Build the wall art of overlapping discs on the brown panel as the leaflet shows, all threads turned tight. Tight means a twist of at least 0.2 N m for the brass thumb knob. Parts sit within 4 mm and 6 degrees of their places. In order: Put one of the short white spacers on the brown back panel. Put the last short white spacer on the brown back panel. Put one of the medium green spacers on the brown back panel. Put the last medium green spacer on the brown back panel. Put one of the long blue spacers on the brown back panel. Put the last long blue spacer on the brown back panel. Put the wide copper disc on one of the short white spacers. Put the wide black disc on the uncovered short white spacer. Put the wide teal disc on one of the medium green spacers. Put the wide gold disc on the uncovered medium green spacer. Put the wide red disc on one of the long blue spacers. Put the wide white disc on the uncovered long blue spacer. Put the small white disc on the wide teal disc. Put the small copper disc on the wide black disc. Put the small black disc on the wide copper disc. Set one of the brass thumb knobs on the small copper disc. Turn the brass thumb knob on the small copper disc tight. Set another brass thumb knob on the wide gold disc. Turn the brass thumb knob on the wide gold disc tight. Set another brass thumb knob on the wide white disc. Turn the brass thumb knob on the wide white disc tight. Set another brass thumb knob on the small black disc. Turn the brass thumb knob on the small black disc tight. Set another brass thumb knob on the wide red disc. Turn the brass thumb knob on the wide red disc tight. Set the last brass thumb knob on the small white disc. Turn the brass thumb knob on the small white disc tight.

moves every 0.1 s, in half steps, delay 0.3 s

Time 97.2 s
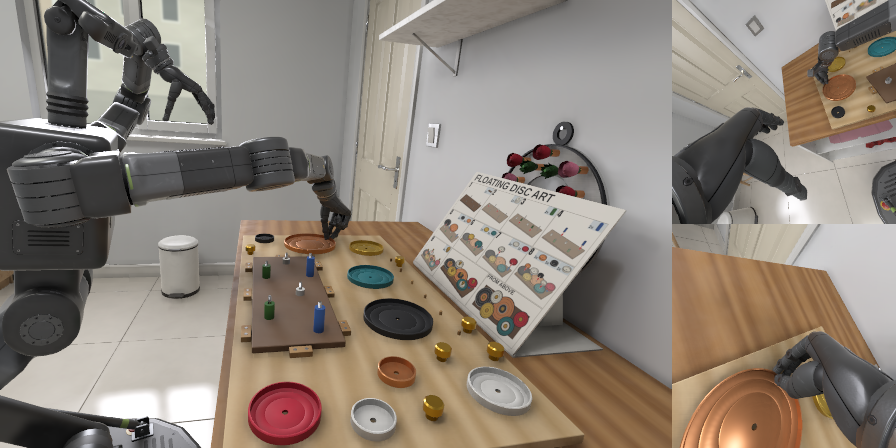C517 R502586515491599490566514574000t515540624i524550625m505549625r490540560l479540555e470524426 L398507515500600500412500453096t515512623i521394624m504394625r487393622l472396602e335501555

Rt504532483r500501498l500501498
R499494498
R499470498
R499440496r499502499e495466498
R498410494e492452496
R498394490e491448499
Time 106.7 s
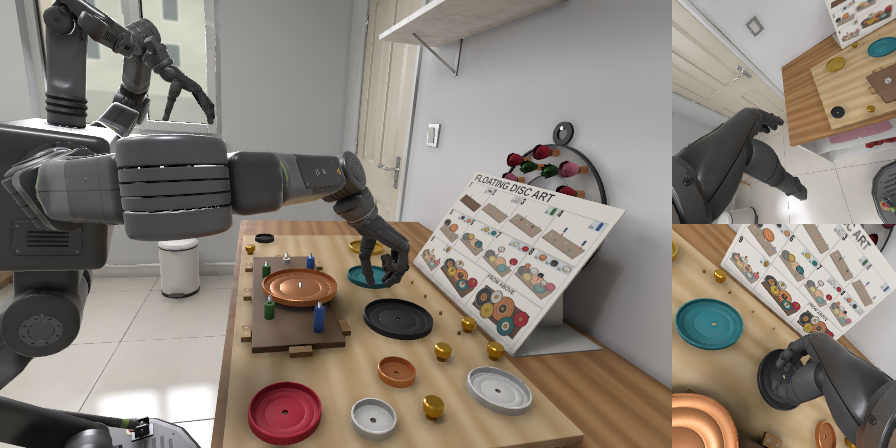C517 R530574410499600500597501525018t515530624i523563625m506563625r490541566l478539559e466519335 L398507514500600500412500453096t515512623i521394624m504394625r487393622l472396602e335502555

R503516497
R498504501
hold
R498498501
hold
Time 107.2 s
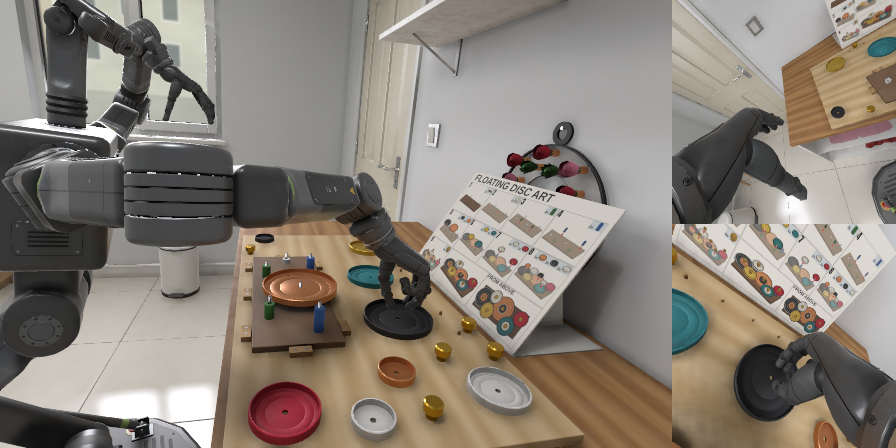C517 R538580403501600500599499515018t515530624i523563625m506563625r490541566l478539559e467521336 L398507514500600500412500453096t515512623i521394624m504394625r487393622l472396602e335502555

hold
Ri500501500
Rt500489502i501514501m500507501r500499502
Rt497467501i501538498m500528501r499503520l501497508
Rt500447491i500554488m499546494r497532545l498511534
Rt500447482i498547484m498554484r494573541l494549544
Rt500465482i496527486m498537485r499586516l487582519
Rt500483488i497515490l492574491
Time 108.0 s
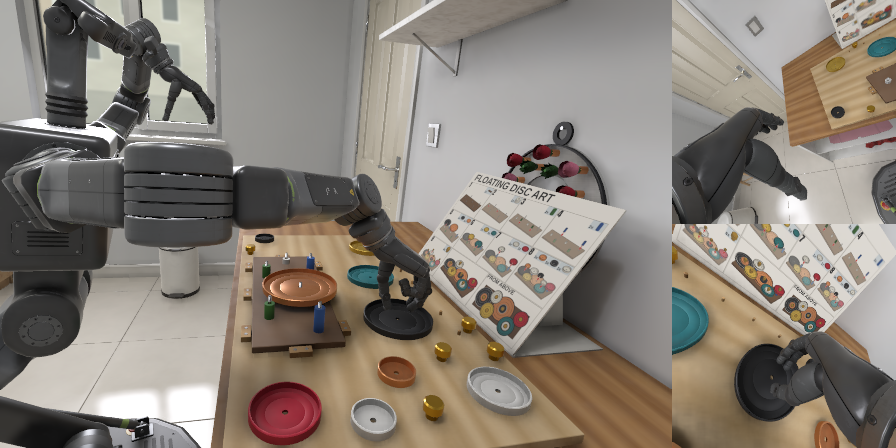C517 R538581403501600500599499515042t514519626i524578626m506572626r490539571l479539561e467521336 L398507514500600500412500453096t515512623i521394624m504394625r487393622l472396602e335502555

Rt501493494m499510494r502525490l497537481
Rt501497497i500504497r501507496l502510490
R498502501t501502501i500498502m500501500r500499501
R501518502
R501532502
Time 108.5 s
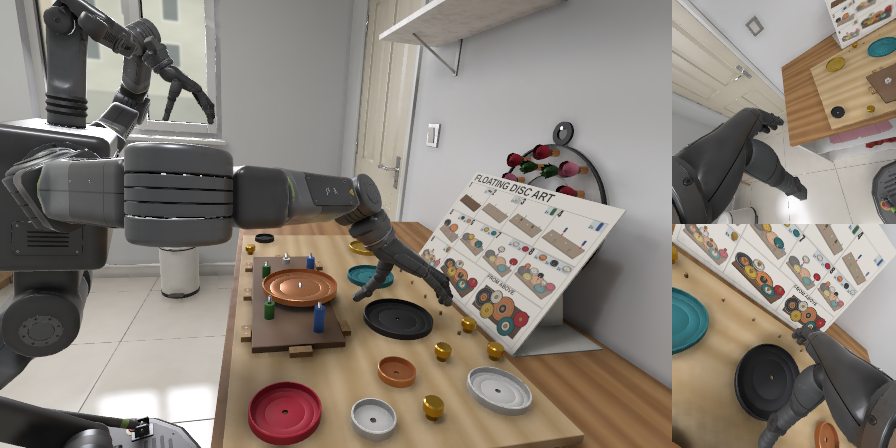C517 R538581403501600500599499515096t514465607i521629608m504627611r488629606l468620589e467521336 L398507514500600500412500453096t515512623i521394624m504394625r487393622l472396602e335502555

R500534500t500501501
R498526501
R500514500
R498506501
hold
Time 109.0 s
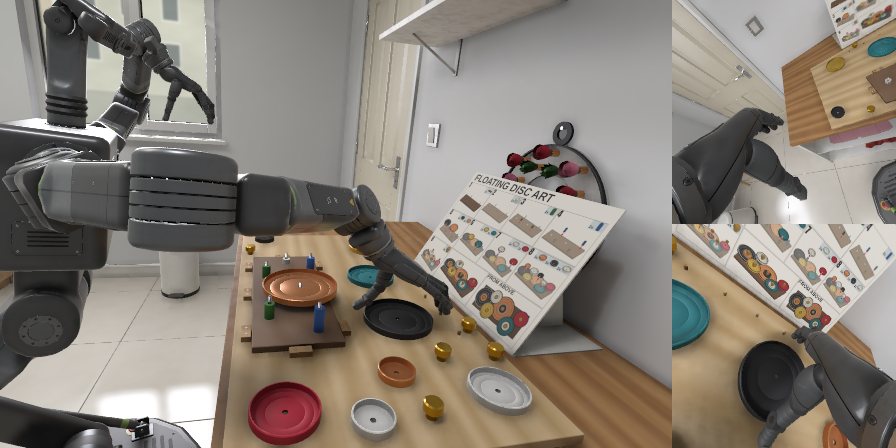C517 R538586404501600500599499515096t515466608i521627610m504628611r488628607l470623586e468523336 L398507514500600500412500453096t515512623i521394624m504394625r487393622l472396602e335502555

hold
R500498500
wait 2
Rt500500501i500499501m500499501r500500501
Rt500504504i500495504m500495504r500496504l501497503
Ri500495504r500495504
Rt500504503i500495504m500495504r500494504
Rt500503502i500495504m500495504r500494504l501498502
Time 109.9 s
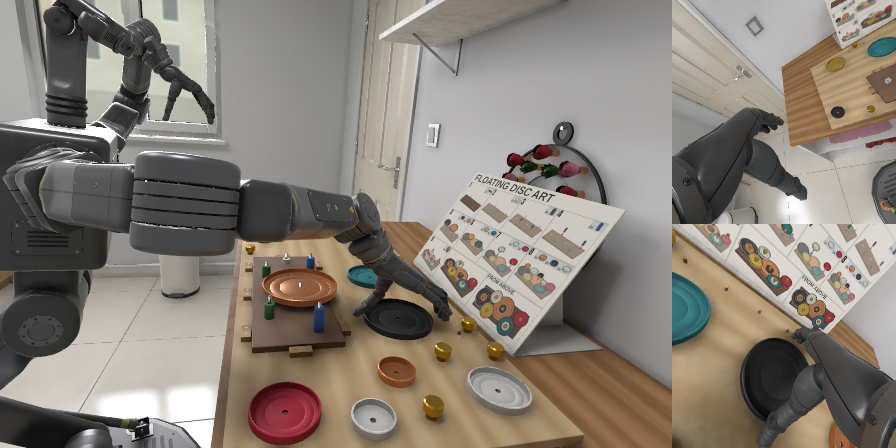C517 R538589404501600500599499515096t515467609i521627610m504627611r488628607l470623586e468524337 L398507514500600500412500453096t515512623i521394624m504394625r487393622l472396602e335502555

Ri500495504m500495504
Rt500502501i500495504m500495504r500496503l501499502
Rt500502501i500494504m500495503r500496503l500498502
Rt500503502i500499500m500495503r500496503l500497503
Rt500503502m500495503r500496503l500497503
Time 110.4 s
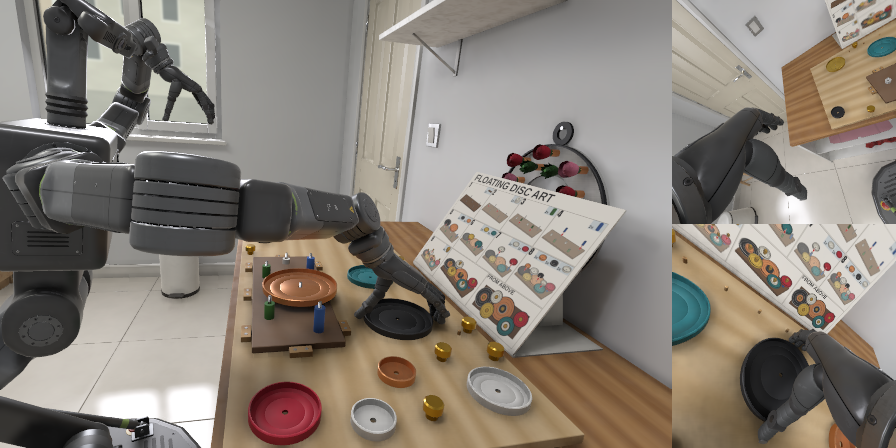C517 R538588404501600500599499515096t515472614i521619616m504619617r488620613l471619590e468524337 L398507514500600500412500453096t515512623i521394624m504394625r487393622l472396602e335502555

Rt500502501i500495502m500499500r500493504l500495505
Rt500507503i500491505m500498500l501491507
Rt500511504i500488505m500496500
Rt500511505i500488505m500495501
Rt499510504
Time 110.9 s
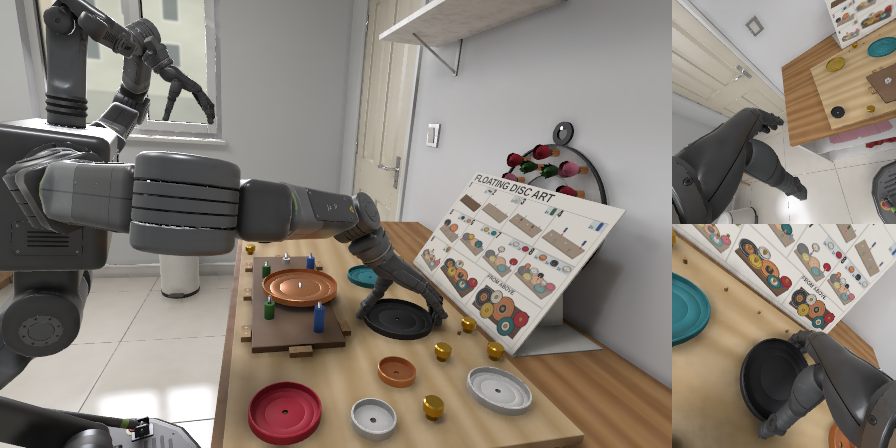C517 R538588404501600500599499515096t515475616i521617617m504615621r488613618l471615594e468524337 L398507514500600500412500453096t515512623i521394624m504394625r487393622l472396602e335502555

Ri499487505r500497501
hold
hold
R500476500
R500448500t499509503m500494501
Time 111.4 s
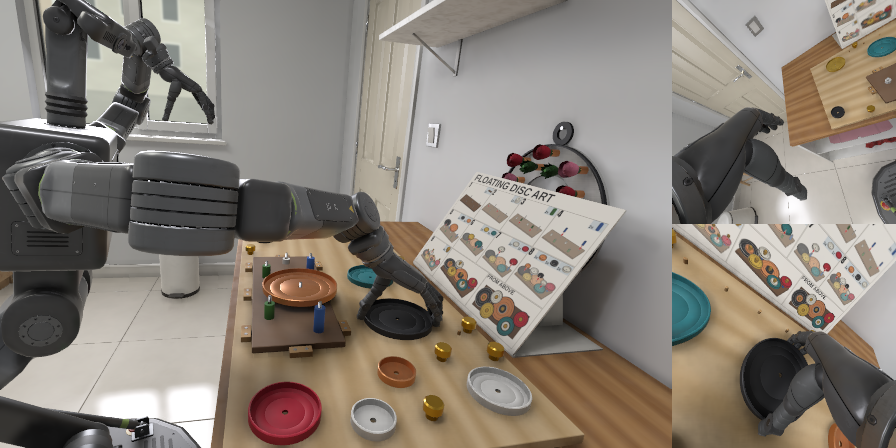C517 R538588404501600500599499515096t516477617i521617618m504616620r488611619l472607600e468524336 L398507514500600500412500453096t515512623i521394624m504394625r487393622l472396602e335502555

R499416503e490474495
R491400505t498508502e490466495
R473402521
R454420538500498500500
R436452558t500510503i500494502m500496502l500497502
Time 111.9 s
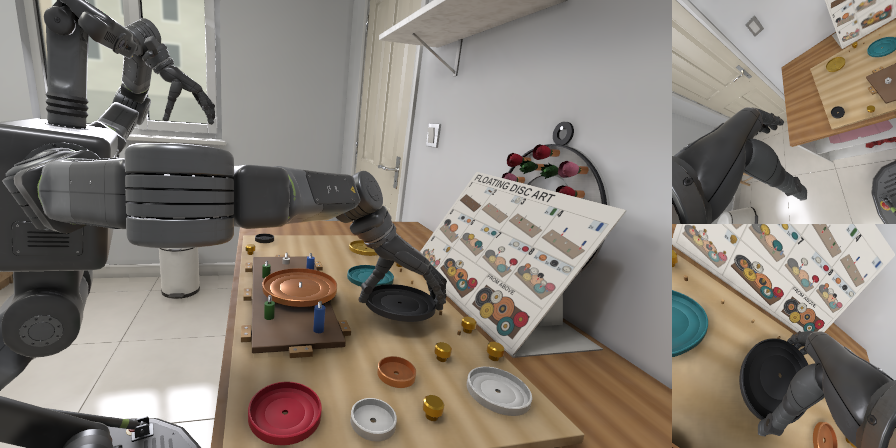C517 R538577404501600500599499515096t516477617i521616619m504615620r487611619l472607600e467521336 L398507514500600500412500453096t515512623i521394624m504394625r487393622l472396602e335502555

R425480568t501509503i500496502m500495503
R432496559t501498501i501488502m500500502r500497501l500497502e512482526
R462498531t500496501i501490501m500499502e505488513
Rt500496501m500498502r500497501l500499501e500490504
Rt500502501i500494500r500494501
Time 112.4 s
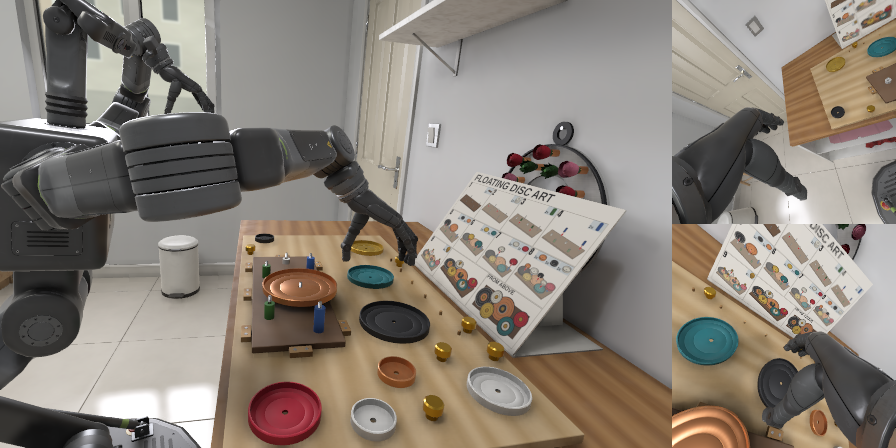C517 R524563416501600500599499516096t515491622i520601624m504607623r488608620l472605602e467515338 L398507514500600500412500453096t515512623i521394624m504394625r487393622l472396602e335502555

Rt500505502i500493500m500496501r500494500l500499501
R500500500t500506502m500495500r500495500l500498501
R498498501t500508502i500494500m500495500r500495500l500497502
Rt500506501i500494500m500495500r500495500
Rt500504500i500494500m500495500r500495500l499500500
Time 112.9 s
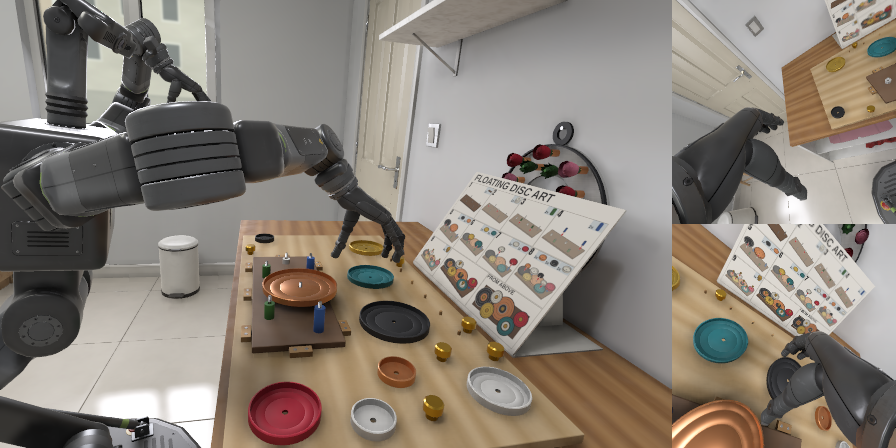C517 R521563418501600500599499516092t515489623i521587625m504604625r488600621l472603603e468513340 L398507514500600500412500453096t515512623i521394624m504394625r487393622l472396602e335502555

Rt500497499i500519500m500501500r500505500l500501500
R499496498t500491498i500526499m500509500r500508500l500505497
R499494498t500486495i500528495m500515497r500516497l501506496
R500492500t500485493i500516493m500514494r500517494l500511492
Rt499484491i500520488m500517489r500517491l499515489
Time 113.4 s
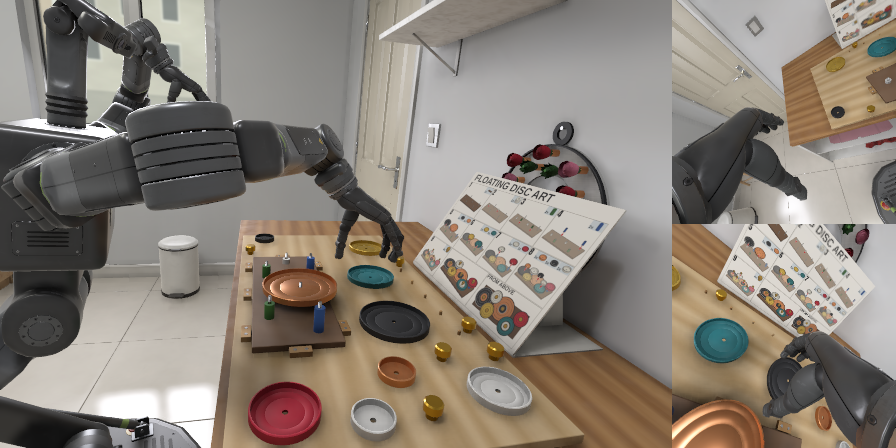C517 R521563418501600500599499516086t515494624i521592626m504599625r488598622l472602604e468513340 L398507514500600500412500453096t515512623i521394624m504394625r487393622l472396602e335502555

R498496501t500484488i500516488m500516488r500515490l497517486
Rt499489492m500511492
Rt500494495m500506496r500507494
Rl499504496
R500496500m500501499
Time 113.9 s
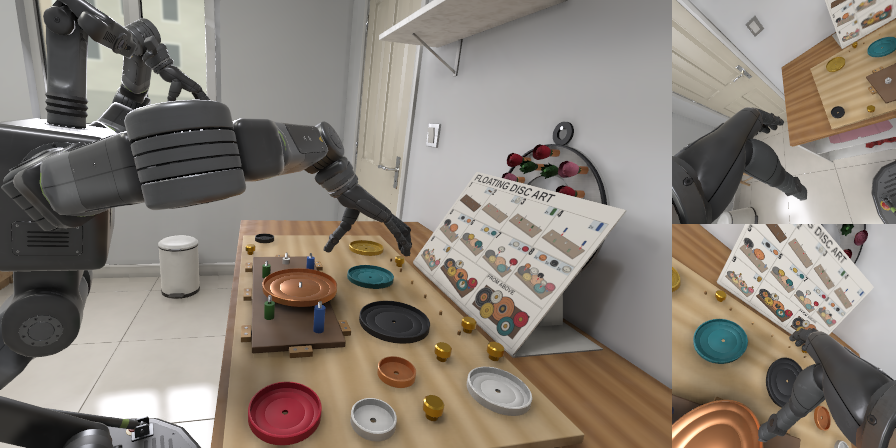C517 R521562418501600500599499516096t514473614i521624612m504624613r488623611l471618592e468512340 L398507515500600500412500453096t515512623i521394624m504394625r487393622l472396602e335502555

R505484492500502500500t501500499
R513466482500504500500
R533468458500510500500
R553482436500520500500
R556520428500526500500
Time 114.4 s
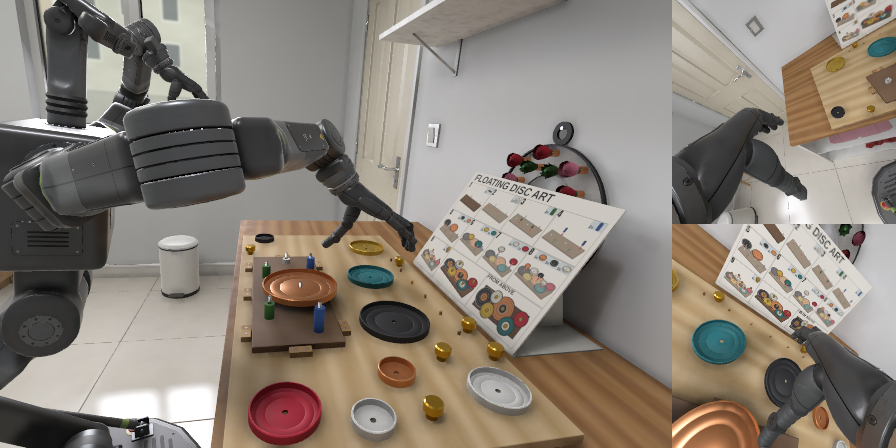C517 R522560417501600500599499515096t515467609i521626610m504628611r488627607l470623586e468512340 L398507515500600500412500453096t515512623i521394624m504394625r487393622l472396602e335502555

R549554437499528498500e498518490
R533582458499526498500e503518497
R521592475499524498500
R507580489500516500500
R501560497
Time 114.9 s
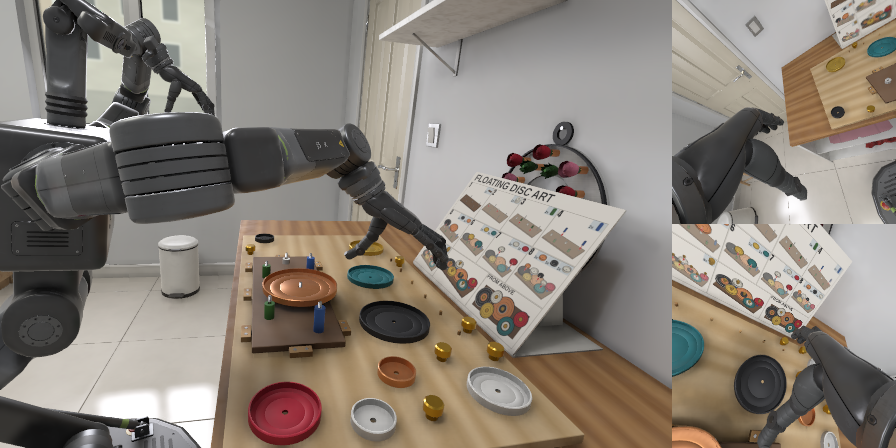C517 R534564403501600500600499496096t515467609i521627610m504628611r488628607l470623586e466515336 L398507514500600500412500453096t515512623i521394624m504394625r487393622l472396602e335502555

R498534501
R498518501
hold
hold
hold
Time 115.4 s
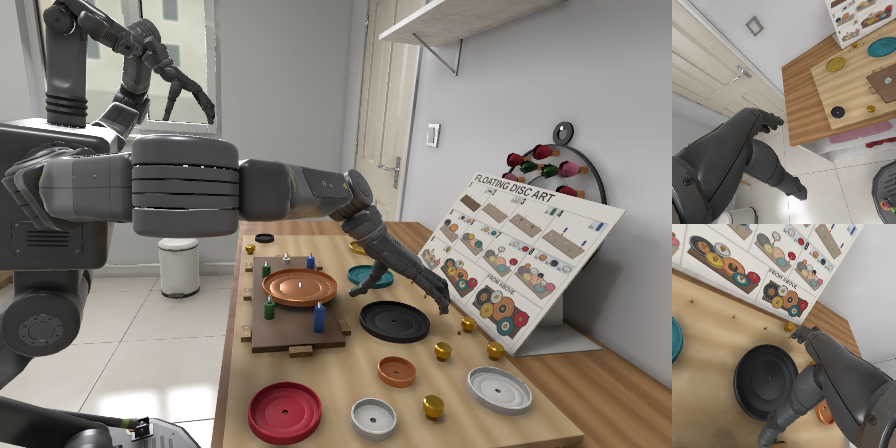C517 R536580401501600500599499487096t515467609i521627610m504628611r488628607l470623586e468520337 L398507514500600500412500453096t515512623i521394624m504394625r487393622l472396602e335502555

R500514500
R501530502
R499536503
R498528501
R498518501
R500508500
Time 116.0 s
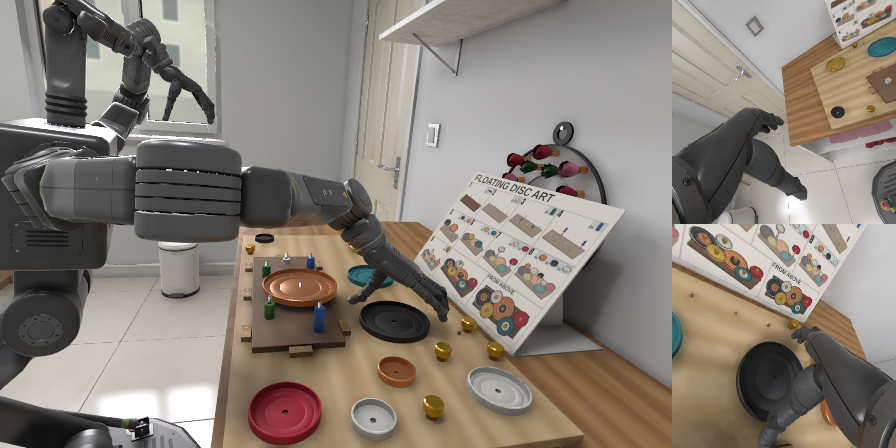C517 R536585401501600500599499487096t515467609i521627610m504628611r488628607l470623586e469521338 L398507514500600500412500453096t515512623i521394624m504394625r487393622l472396602e335501555

hold
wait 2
Rt500503503i500495504m500495504r500496504l502496504
hold
Rt500503503i500495504m500495504r500496504
Rt500503503i500495504m500495504r500495504l501498502
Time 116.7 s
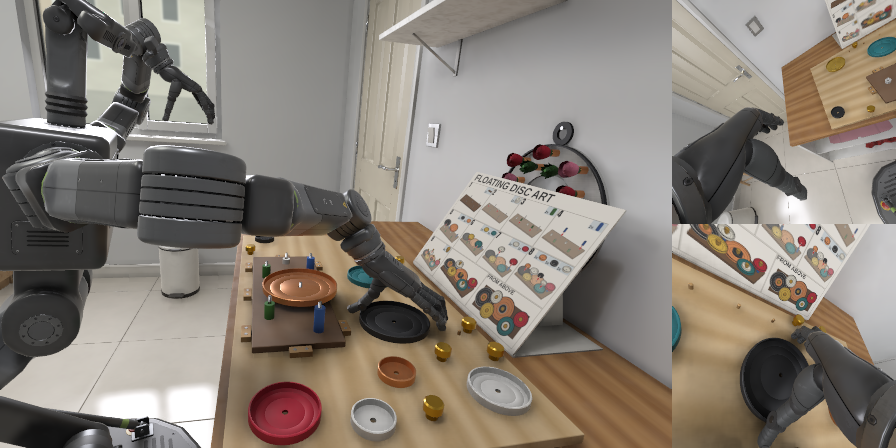C517 R536589401501600500599499487096t515467609i521627610m504628611r488628607l470623586e469522338 L398507514500600500412500453096t515512623i521394624m504394625r487393622l472396602e335501555

Ri500495503m500495503r500495504l500498502
Rt500502502i500495504m500495504r500494504
Rt500502501i500495503m500495503r500494504l500498503
Rt500503502i500496503m500496503r500494504
Rt500504502i500501499m500495503r500495503l501497503
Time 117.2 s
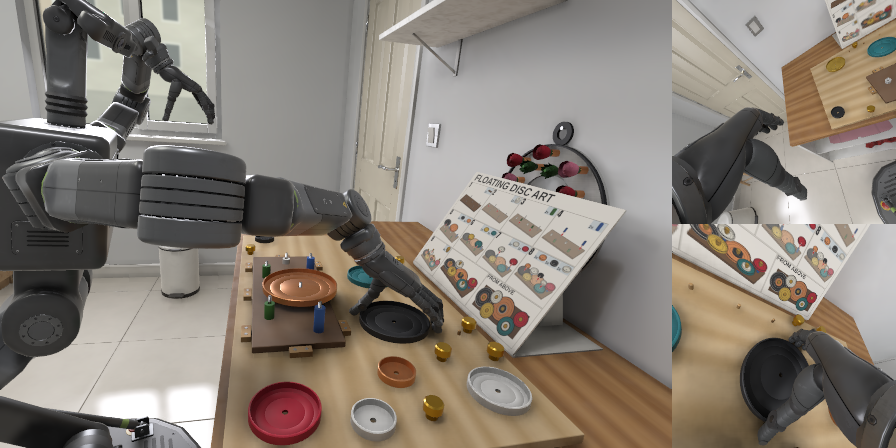C517 R536588401501600500599499487096t515472613i521619616m504620617r488621613l471618591e469522338 L398507514500600500412500453096t515512623i521394624m504394625r487393622l472396602e335501555

Rt500501501i500499501m500501500r500496503l501495504
Rt500505502i500495502m500499500l500492506
Rt500509504i500491504m500497500
Rt500512505i499490504m500495501
Rt499510503i499489504m500494501r500497501
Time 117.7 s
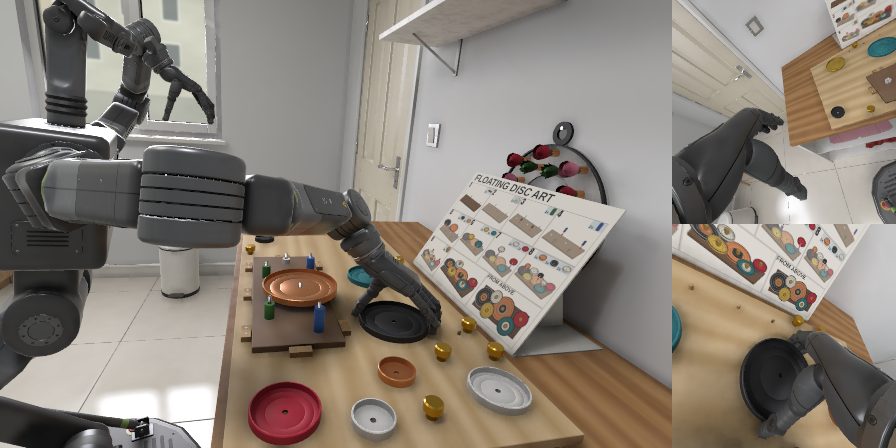C517 R536588401501600500599499487096t515475616i521617617m504616620r488613619l472614595e469522338 L398507514500600500412500453096t515512623i521394624m504394625r487393622l472396602e335501555

Rt499509503
hold
Rt498507502
hold
hold
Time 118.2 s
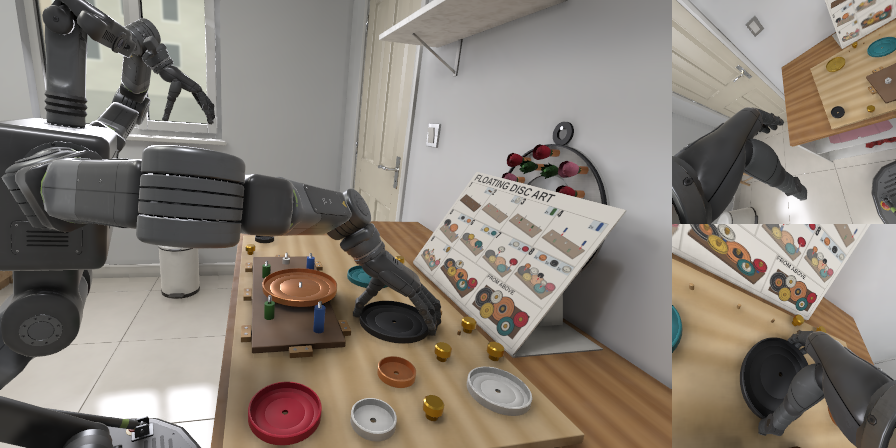C517 R536588401501600500599499487096t516478617i521617618m504616620r487612619l471608599e469522338 L398507514500600500412500453096t515512623i521394624m504394625r487393622l472396602e335502555

R500474500e497486499
R498446501e494478496 Le497498499
R499414503499498498500e492474496
R491404505498496501500e489472493
R476402522500494500500t497506502i500488505r501496501
R456420542500494500500
R437450560500494500500
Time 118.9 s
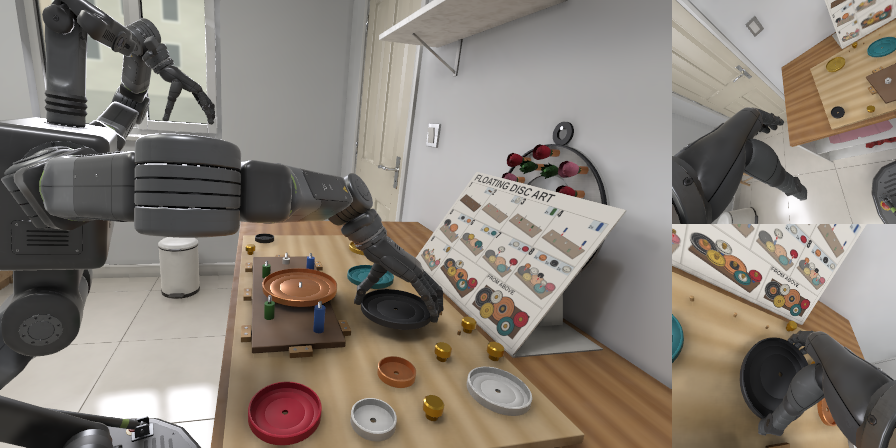C517 R536580401501600500599499487096t516478617i521617618m504616620r487612619l471608599e468519338 L398507514500600500412500453096t515512623i521394624m504394625r487393622l472396602e335501555

R426480570500492500500e509478524
R422496576500492500500e513474534
R420498577500492500500
R420498577498492501500t497506501i499488504
R420498577501490502500
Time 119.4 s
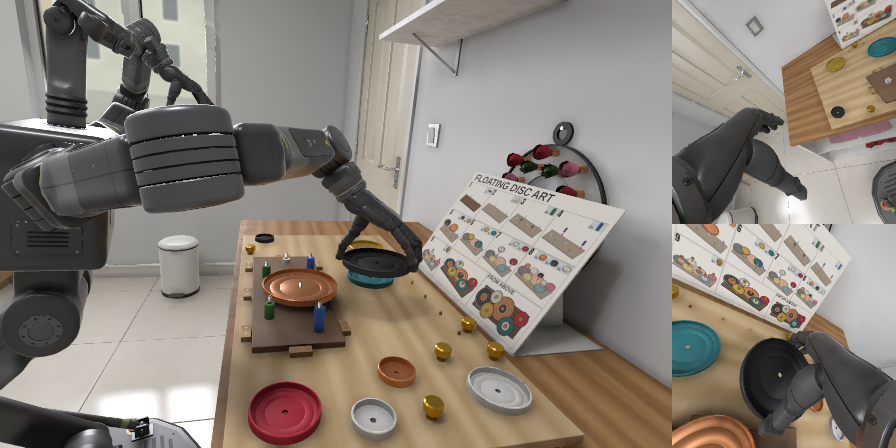C517 R524563412502600500600498493096t515477617i522616618m504616620r488612619l471608599e468513340 L398507514500600500412500453096t515512623i521394624m504394625r487393622l472396602e335501555

R420498577501490502500e517474558
R419498575501492502500t497504501m501493502r500495501e516472567
R421498574500492500500e515472574
R419500575500492500500e513474581
R421500574500492500500e509474586
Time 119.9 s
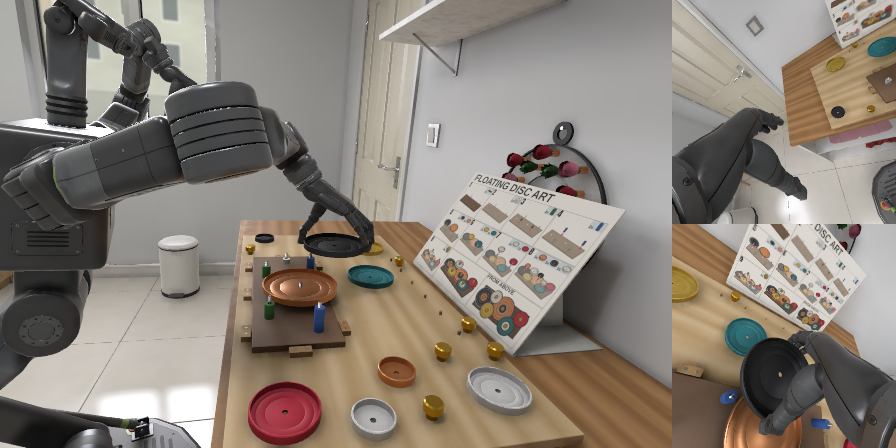C517 R503563432501600500600499500096t515478617i521617618m504616619r488612619l471608599e472507353 L398507515500600500412500453096t515512623i521394624m504394625r487393622l472396602e335501555

R423504573501494502500e507482589
R437528560501496502500e507496583
R454550543
R475558520
R491548505
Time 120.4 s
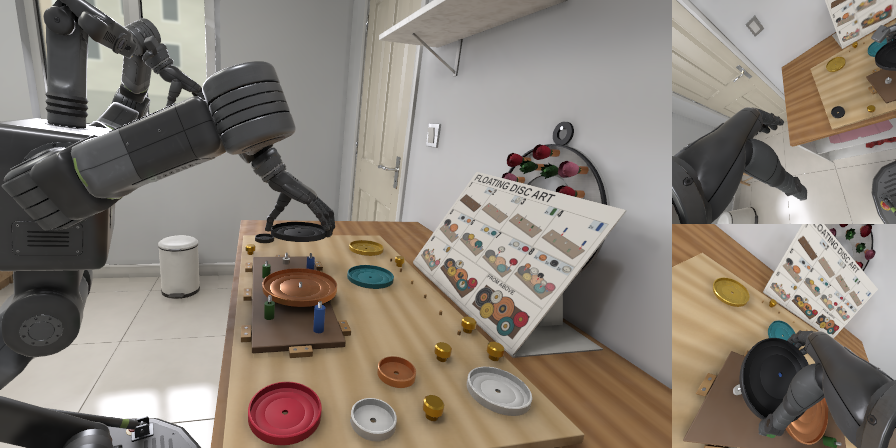C517 R483564451502600500600498507096t515477617i521616618m504616620r487611619l471608599e475500374 L398507515500600500412500453096t515512623i521394624m504394625r487393622l472396602e335501555

R499530498
R501512497t498505501i499487505r501496501
R499502498
hold
hold
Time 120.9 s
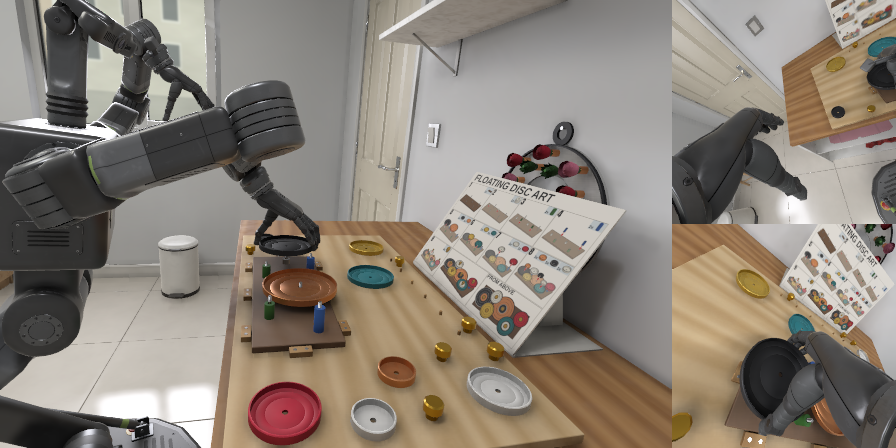C517 R477576457501600500600499507096t515477617i521616618m504616620r487611619l471608599e478504384 L398507515500600500412500453096t515512623i521394624m504394625r487393622l472396602e335501555

hold
hold
hold
R500496496
hold
R500498496
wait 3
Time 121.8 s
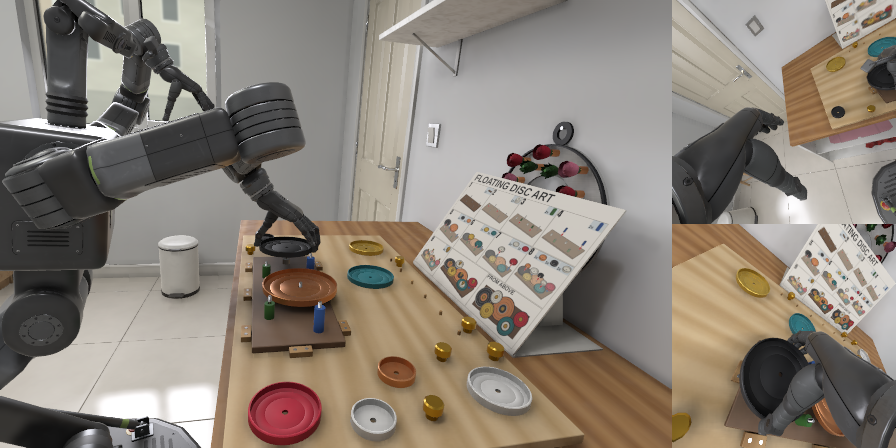C517 R477576457501600500600499507096t516478617i521617618m504616620r488612619l471608599e478505384 L398507515500600500412500453096t515512623i521394624m504394625r487393622l472396602e335501555

R499502498
R499506498
R499506498
hold
hold
hold
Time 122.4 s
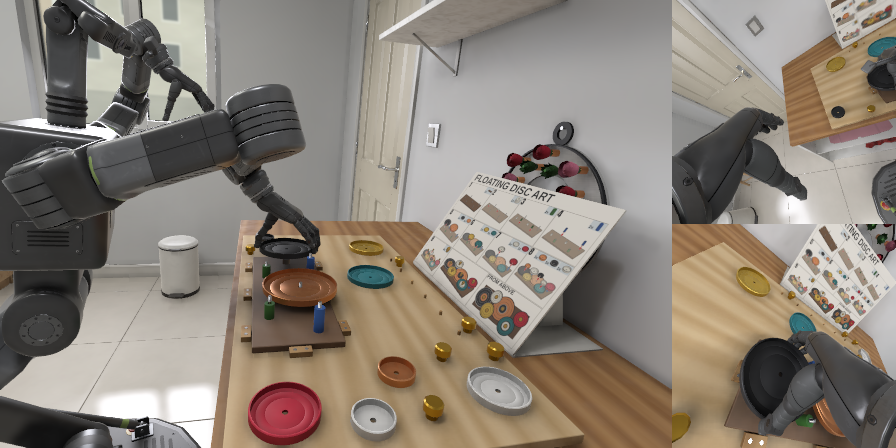C517 R477577457501600500600499508096t516478617i521617618m504616620r488612619l471608599e478505384 L398507515500600500412500453096t515512623i521394624m504394625r487393622l472396602e335501555

hold
R500498500
R498500501
R498502501
R499506498
R499508498
R499510498
R499510498
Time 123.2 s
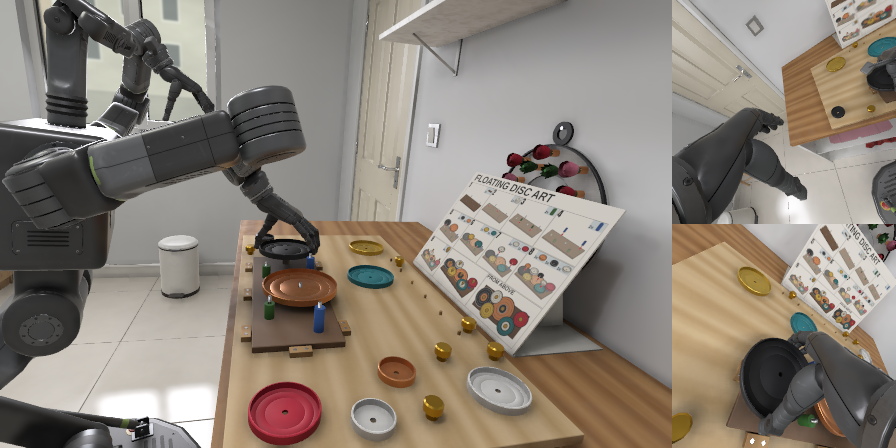C517 R477578457501600500600499508096t516478617i521617618m504616620r488612619l471608599e478506385 L398507515500600500412500453096t515512623i521394624m504394625r487393622l472396602e335501555

R499512498t496505502i499486505r501496502
R499512498
R499510498e500500504
Rt498506502r501494502
R499498498
